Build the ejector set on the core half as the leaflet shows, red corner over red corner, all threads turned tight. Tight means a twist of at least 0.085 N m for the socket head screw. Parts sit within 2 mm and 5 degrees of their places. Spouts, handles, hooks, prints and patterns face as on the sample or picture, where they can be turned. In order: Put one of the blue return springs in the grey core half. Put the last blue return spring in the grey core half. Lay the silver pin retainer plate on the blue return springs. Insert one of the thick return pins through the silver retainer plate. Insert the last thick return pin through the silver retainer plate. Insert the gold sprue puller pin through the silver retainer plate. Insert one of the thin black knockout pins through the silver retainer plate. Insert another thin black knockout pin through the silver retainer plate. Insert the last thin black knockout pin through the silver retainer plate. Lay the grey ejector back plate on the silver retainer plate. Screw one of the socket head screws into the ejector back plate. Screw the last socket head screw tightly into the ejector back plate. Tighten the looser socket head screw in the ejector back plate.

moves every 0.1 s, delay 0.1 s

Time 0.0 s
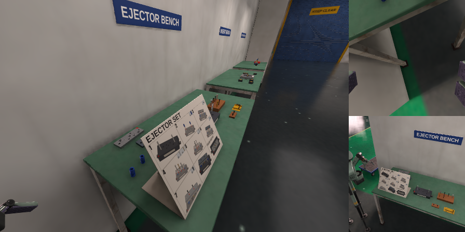C529 R432589278519584550560531426120e428608191

hold
R501500503499499499500
R503501507499498498460e500490497
R508502516497496497460e499477493
R512504526495493495460e495467496
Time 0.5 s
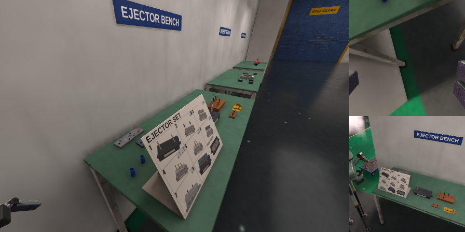C529 R433590280519585550562529427114e428607191

R517505537493490492460e486464509
R521506546492488490460e478465525
R523507551491487489460e475465533
R524509553492487490460
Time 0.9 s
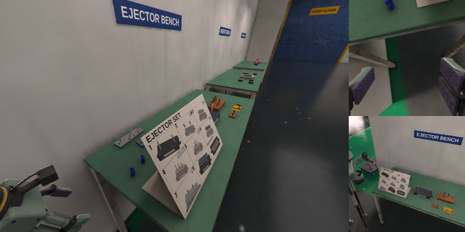C529 R441592299523588542576510436075e420588198

R524511552494486492500
R523513551497486495500
R522515551498486498500
R522517551499487499500
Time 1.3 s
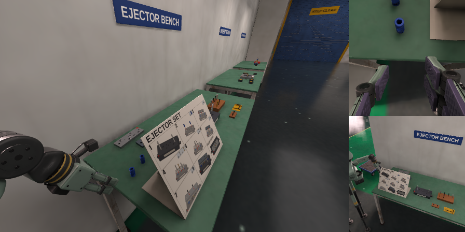C529 R450598320522589540588500452045e413577215

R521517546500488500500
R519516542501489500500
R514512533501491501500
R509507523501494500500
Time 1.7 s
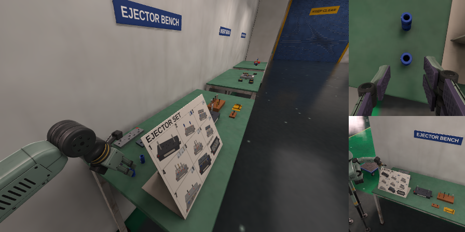C529 R457604335517589542594499465044e410570228

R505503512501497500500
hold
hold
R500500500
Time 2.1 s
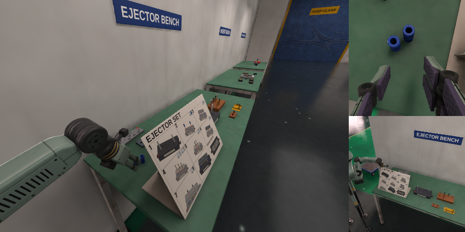C529 R459605340515589543595500468045e410568235

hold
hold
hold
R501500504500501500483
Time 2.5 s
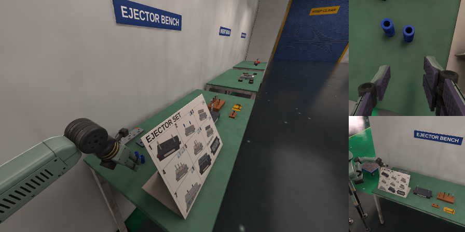C529 R459605340515589543595500468045e410568235

R504500510501504500500
R507500519501508500500
R510500526501511500500
R512500531501513500500
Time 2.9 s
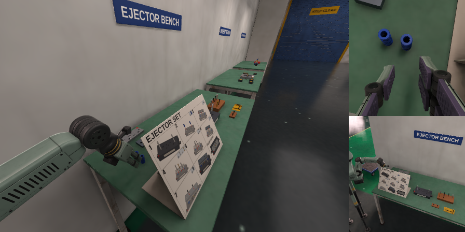C529 R462605347519589542591500459027e409569242

R512501530501513500500
R508501522501509500500
R505500514501506500500
R503499507
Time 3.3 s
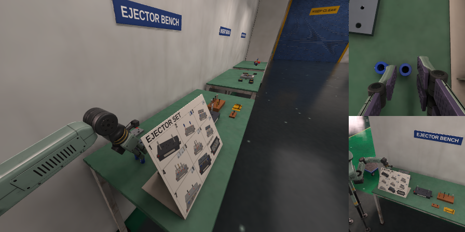C529 R465605356524588540585500447027e409570252

hold
R500500500
hold
R500501500
R500504500
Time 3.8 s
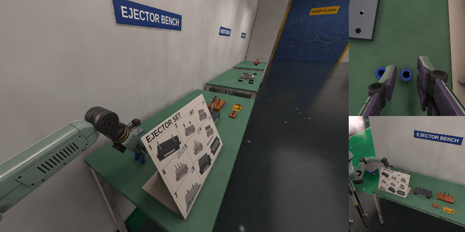C529 R466605357525588540584500446028e409571254

R500508500
R500514500
R500518501
R500521501
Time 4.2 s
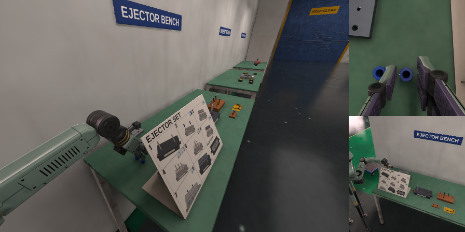C529 R466610357525588540584500446028e409573254

R500520500500500500488
R500514500
R500507500
hold
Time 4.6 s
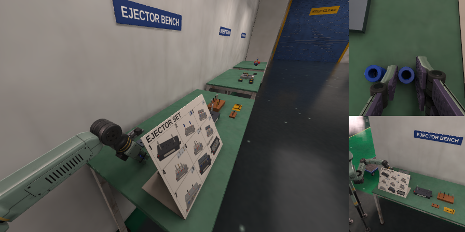C529 R466616357525588540584500446020e409576254

hold
hold
R500495500
R500488500
R500478500
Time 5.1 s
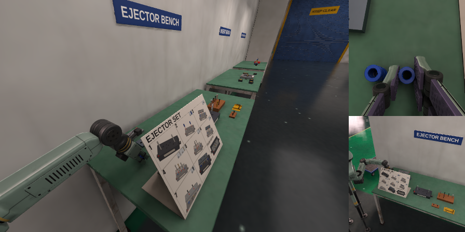C529 R466616357525588540584500446019e409576254

R499472499500499500500
R494468498500496500500
R488467496500491500500
R479464493500485500500
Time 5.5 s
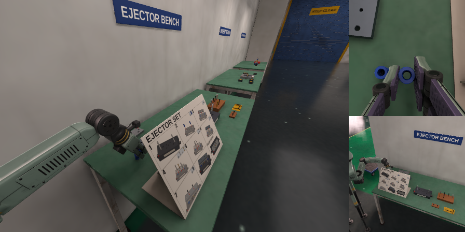C529 R464603357523588541586500449019e410568252

R473463489500480499500
R470463484500476499500
R471466480500473500500
R479476476500473501500
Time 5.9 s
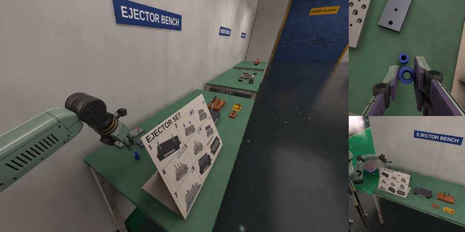C529 R453588351511588546597499477019e412557242

R486486475500476500500
R494496479500482500500
R498500485499488500500
R500502492499494500500
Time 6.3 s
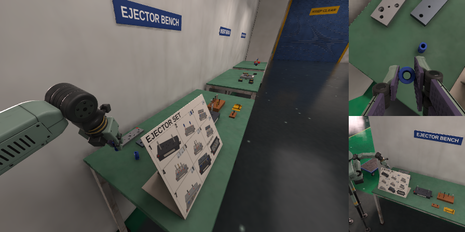C529 R448583342496588548600500508019e416550232

hold
hold
R500500500500500500500
hold
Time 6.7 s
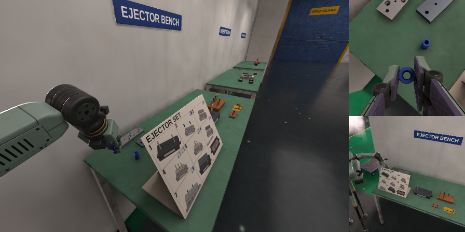C529 R448584341495588547599500511019e416550231

B495497503
B487490509
B476482516
B467476522
B459470527
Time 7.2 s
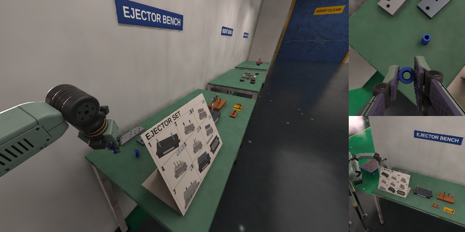C529 R448584341495588547599500511019e417550229

B454465531
B449461535
B445458538
B444457539
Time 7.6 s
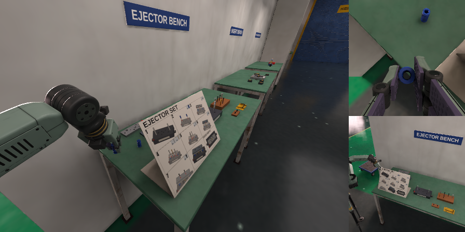C529 R448584341495588547599500511019e416550231

B444457538
B448460535
B452464533
B458468530
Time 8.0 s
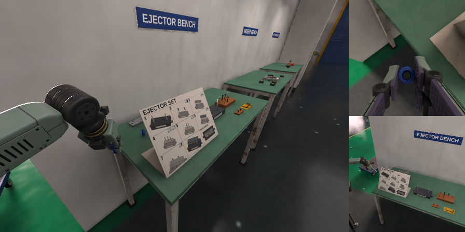C529 R448584341495588547599500511019e417550228

B464473525
B473480518
B483487511
B493494505
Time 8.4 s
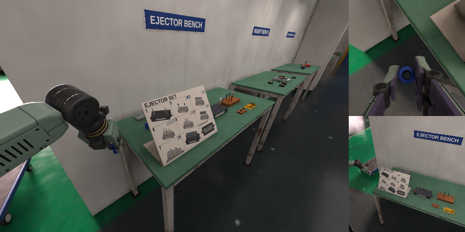C529 R448583341495588547599500511019e416550231

B498496499
B498492493
B495484487
B492476481
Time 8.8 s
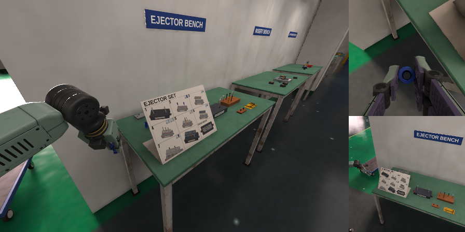C529 R448584341495588547599500511019e417550232

B489470476
B487465472
B486462470
B486459467
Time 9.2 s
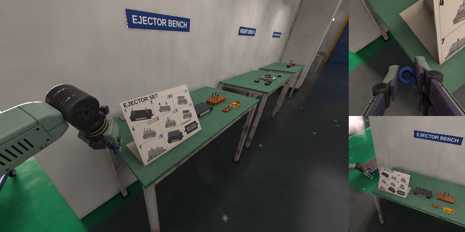C529 R448584341495588547599500511019e416550231

B486458466
B486458466
B486460468
B486462469
